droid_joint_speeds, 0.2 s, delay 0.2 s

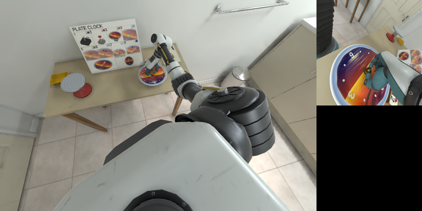R joints 37 22 65 56 -102 -85, 510 -312 892, 0 0 -100, 10 99 0, 9, tips 17 30 107, 18 62 108, 7 45 63, -10 43 56, -22 42 51. Torso joints 424. Base. Head -35 65. Camera 44 -39 1505, 34 -24 -91, -57 -82 0

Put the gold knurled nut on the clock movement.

[0.01, -0.01, -0.06, -0.02, 0.02, -0.04, 1.00, 0.000, 0.000, 0.000, 0.000, 0.000, 0.000, 0.000, 0.000, 0.000, 0.000, 0.000, 0.000, 0.000, 0.000, 0.000, 0.000, 0.000, 0.000, 0.00, 0.00, 0.00]
